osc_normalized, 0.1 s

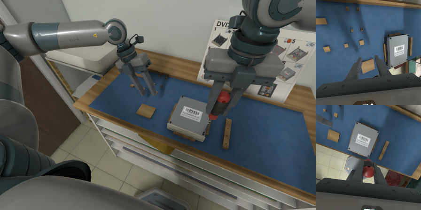R 410 -28 202, 0 -1 -100, 21 -98 1, 32. L 506 238 79, -1 -40 -92, -2 -92 40, 50. Camera 126 31 509, 59 25 -77, 39 -92 0

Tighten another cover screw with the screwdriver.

[0.002, -0.005, -0.004, 0.001, 0.001, 0.337, 0.64, 0.000, 0.000, 0.000, 0.000, 0.000, 0.000, 0.22]
